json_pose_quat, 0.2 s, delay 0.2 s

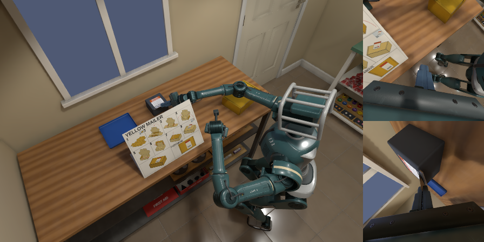R 801 -99 957, 88 28 -38, -46 35 -82, 0. L 399 78 1063, 4 -49 -87, -100 -5 -2, 0. Base. Camera 288 800 2095, 24 -56 -79, -94 -34 -5
{"right": {"position": [0.801, -0.099, 0.957], "rotation": [0.514, -0.532, 0.639, -0.211], "gripper": 0.000}, "left": {"position": [0.399, 0.078, 1.063], "rotation": [0.170, 0.699, -0.668, 0.191], "gripper": 0.000}, "base": [0.000, 0.000, 0.000]}

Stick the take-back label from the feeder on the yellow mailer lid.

{"right": {"position": [0.799, -0.097, 0.979], "rotation": [0.514, -0.532, 0.640, -0.210]}}
